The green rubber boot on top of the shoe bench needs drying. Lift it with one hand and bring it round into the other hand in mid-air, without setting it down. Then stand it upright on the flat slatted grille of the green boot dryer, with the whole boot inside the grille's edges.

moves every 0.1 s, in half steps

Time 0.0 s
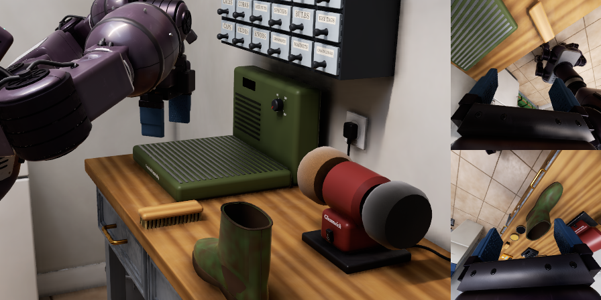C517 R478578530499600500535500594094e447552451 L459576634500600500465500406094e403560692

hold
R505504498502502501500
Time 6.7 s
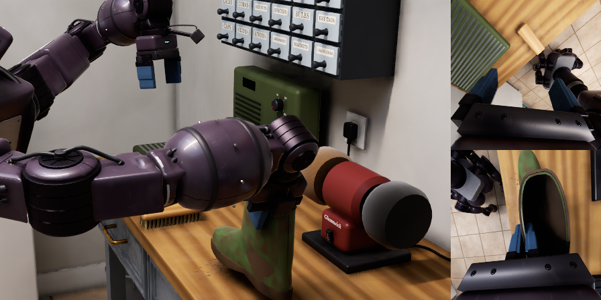C517 R518612517478587544590501543005e452578455 L468578626511599488450495413094e409563692

R484448571 L553512456480526480500
R482454577504500500500 L551512455480526480500
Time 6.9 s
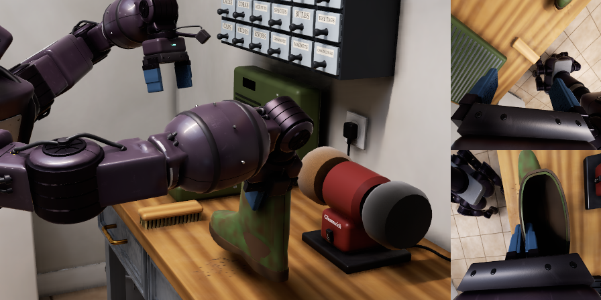C517 R516607524478587544590501543005e453575459 L474579621517596479442493419094e412564692

R483466581 L551512455478526479500
R481476587504502500500 L551510455478526479500
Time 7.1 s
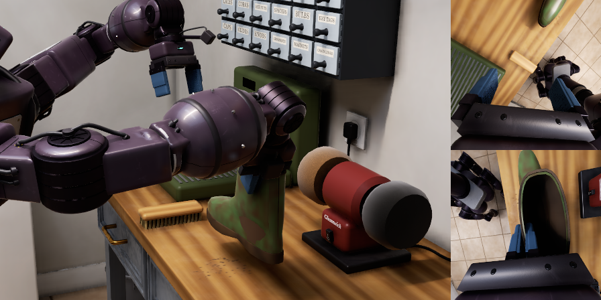C517 R514603533478587544590501543005e454573463 L480580616521593470433492426094e415564691

R480486589 L551510455481526478500
R480488589 L552510453481526478500
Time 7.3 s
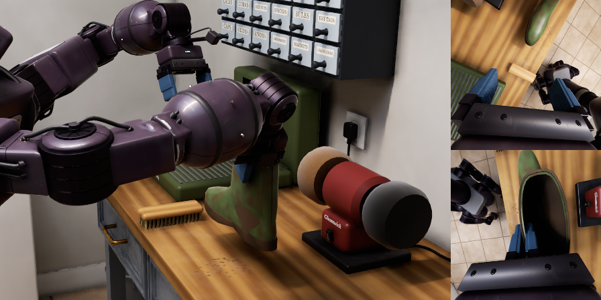C517 R512602542479587545591500542005e455572467 L485581611525589462426492433094e418564691

R480490589 L551512455478526479500e522492491
R480490589 L550514457478526479500e522490491
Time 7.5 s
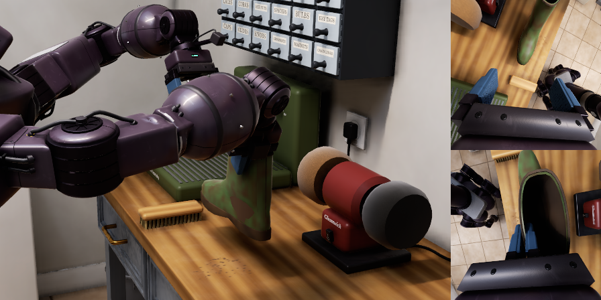C517 R510601552479587544591501542005e456572473 L491583606528583452419494442094e420564690

R481490587503502499500 L548516458480526480500
R483492579 L543514458482524480500
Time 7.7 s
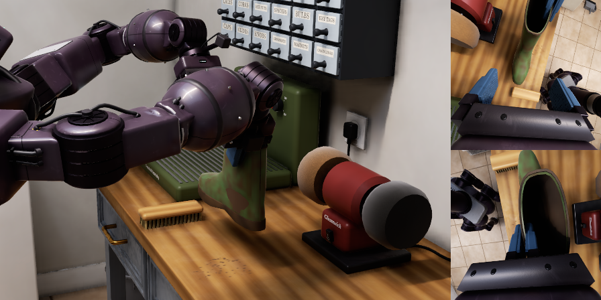C517 R507601562479587544591501541005e456571480 L497584602529577444413496450094e423563689

R487492559 L533512469487516484500
R490494537 L521508482491510490500
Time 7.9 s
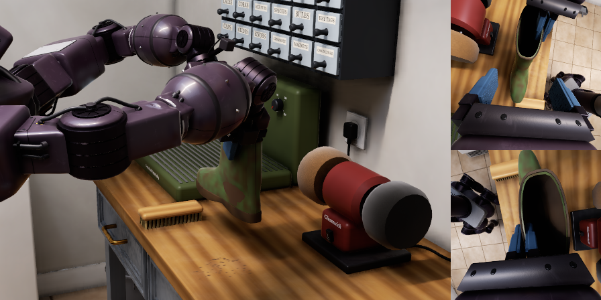C517 R506600569479587544591501541005e456570485 L501586598529573438410499457094e426562688

R496494516 L510504491
R498496506504500500500
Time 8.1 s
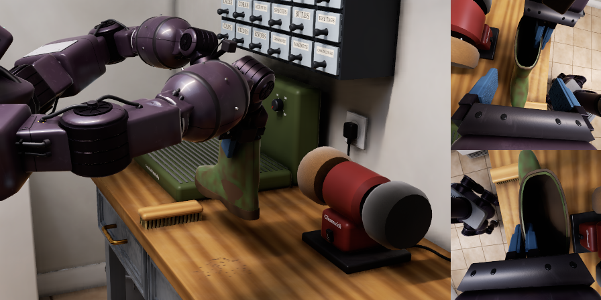C517 R505600571479587544591501541005e456570487 L502586597529571436409500459094e427562687

hold
hold
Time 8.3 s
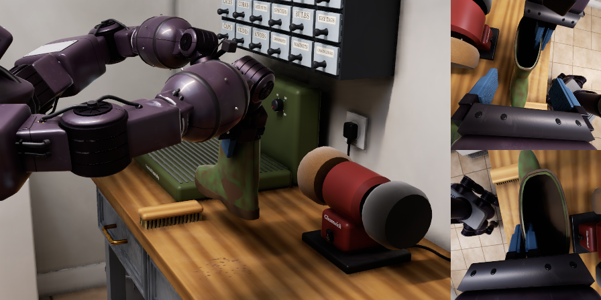C517 R505600571480587545591500541005e456570487 L502586597529571436409500458094e427562687

L503508493498500499500
R500496500506500500500 L509520482
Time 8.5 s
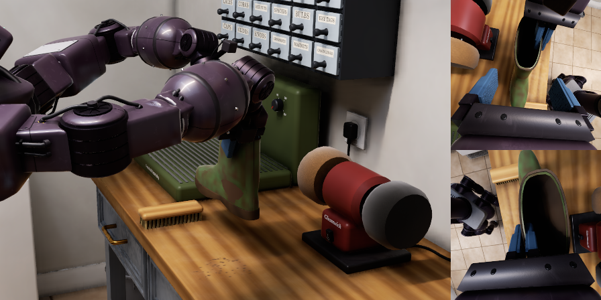C517 R505600571480587545591500541005e456570487 L502587596529571435409500458094e427561687

L517538466
L521550455498500499500
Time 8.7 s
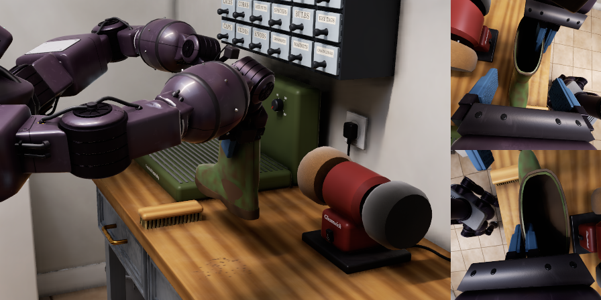C517 R505600571480587546591500541005e456570486 L504591593529570435409500459094e430559685

L519548456
L515538465
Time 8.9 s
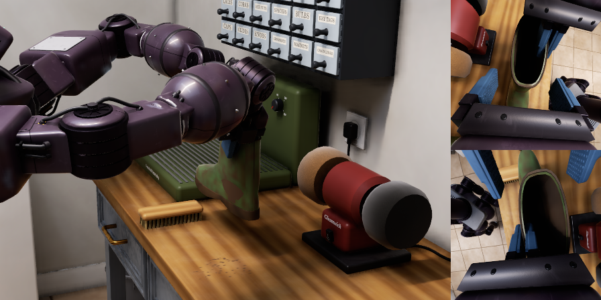C517 R505600571479587546591500541005e456570486 L506596588529570435409500459094e435556682

L509524476
L506514485
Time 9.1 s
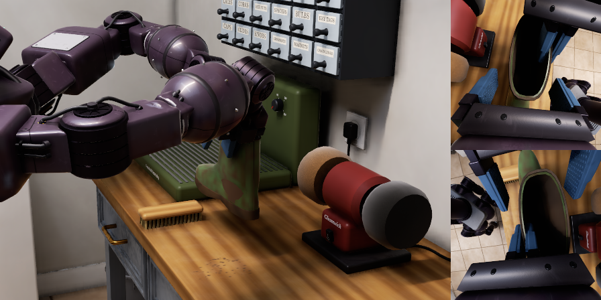C517 R505600571480587546591500541005e456570486 L508599585529570435409500459094e438554680

hold
hold
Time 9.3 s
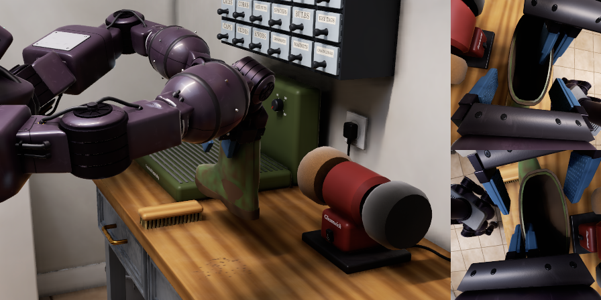C517 R505600571480587546591500541005e456570486 L508600584530570435409500459094e439553680

hold
L498500499
L498500499500500500460
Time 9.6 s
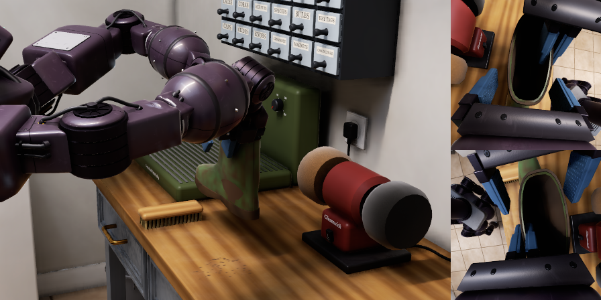C517 R505600571480587546591500541005e456570486 L508600584530570435409500459094e439553680

R500496500 L500500500500500500460
L500500500500500500460
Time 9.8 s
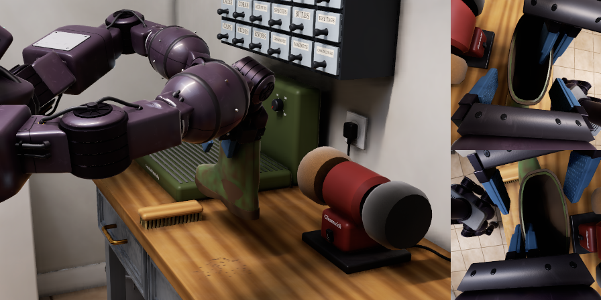C517 R505600571479587546591500541005e456570486 L508600584530570435409500459089e439553680

hold
L498500499500500500460
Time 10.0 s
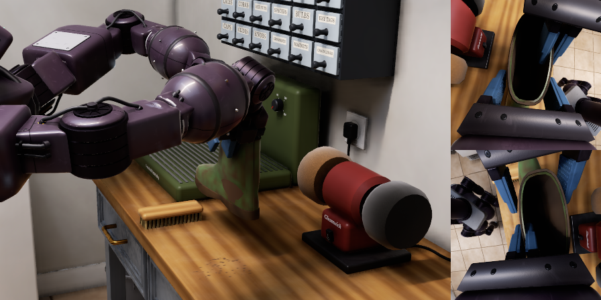C517 R505600571479587546591500541005e456570486 L508600584530570435409500459067e439553680

L500500500500500500460
L498498499500500500490
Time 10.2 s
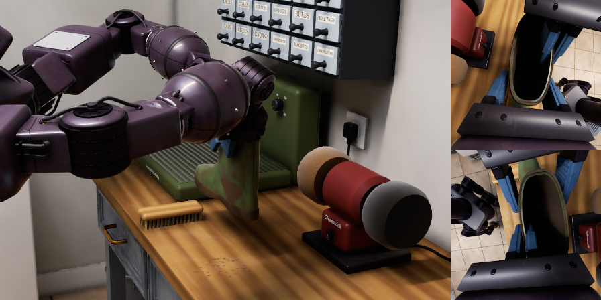C517 R505600571479587545591500541005e456570486 L508600584530570435409500459060e439553680

L498498499500500500490
L498498499500500500490
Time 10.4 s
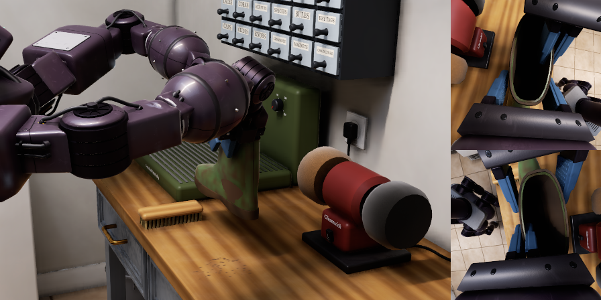C517 R505600571479587546591500542005e456570486 L508600584530570435409500458060e439553680

hold
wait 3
R500500500500502500531
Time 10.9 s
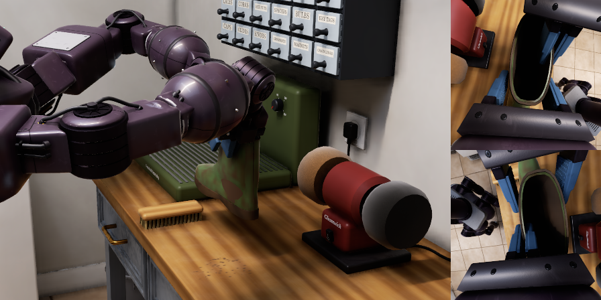C517 R505600571479587546591500541005e456570486 L508600584530570435409500458060e439553680

hold
hold
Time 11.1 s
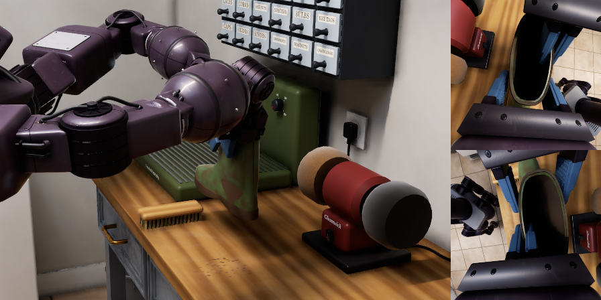C517 R505600571479587545591500541005e456570486 L508600584530569434409500459060e439554680

hold
hold
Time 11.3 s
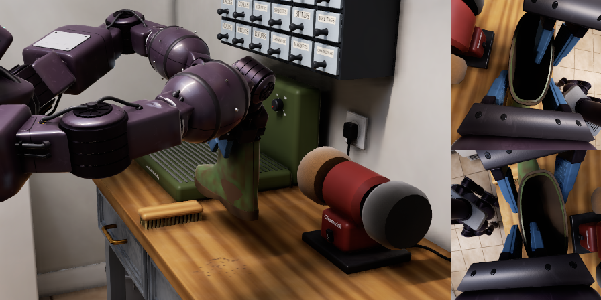C517 R505600571479587546591500541018e456570486 L508601584529570435409500459060e439553680

R500500500500500500500
hold
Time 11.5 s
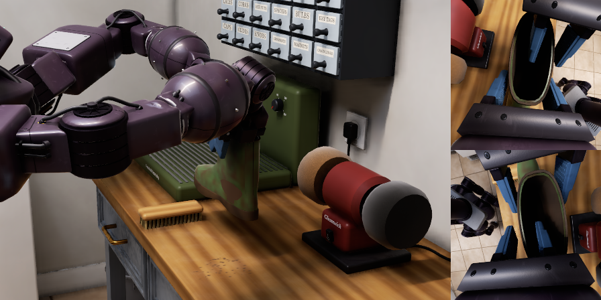C517 R505600571479587546591500541036e456570486 L508600584530570435409500459061e439553680

hold
R498498499
R501494496
